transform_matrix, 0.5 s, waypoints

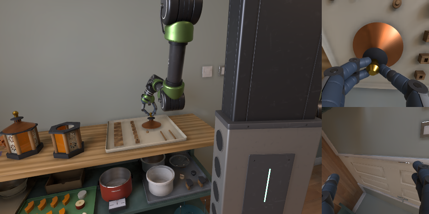R 474 -260 247, 84 -8 -53, 53 -6 85, 126, tips 0 -75 146, 12 74 147, -12 74 147. L 560 380 98, 19 -8 -98, -8 99 -10, 12, tips 0 13 144, 12 -16 146, -12 -16 146. Base. Camera -594 288 487, 96 1 -29, 0 -100 -3
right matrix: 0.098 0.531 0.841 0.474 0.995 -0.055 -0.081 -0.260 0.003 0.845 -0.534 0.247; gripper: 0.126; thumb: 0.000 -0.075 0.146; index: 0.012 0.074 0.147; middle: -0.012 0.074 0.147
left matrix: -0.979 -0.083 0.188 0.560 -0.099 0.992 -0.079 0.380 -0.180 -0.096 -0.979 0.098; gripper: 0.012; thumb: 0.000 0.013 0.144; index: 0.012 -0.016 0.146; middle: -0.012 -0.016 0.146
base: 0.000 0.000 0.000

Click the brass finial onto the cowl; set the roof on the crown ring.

right matrix: 0.098 0.533 0.841 0.475 0.995 -0.054 -0.082 -0.259 0.002 0.845 -0.535 0.247
left matrix: -0.980 -0.081 0.182 0.559 -0.097 0.992 -0.081 0.379 -0.174 -0.097 -0.980 0.084; gripper: 0.000; thumb: 0.000 -0.019 0.124; index: 0.012 0.013 0.131; middle: -0.012 0.012 0.132
base: 0.000 -0.001 0.000
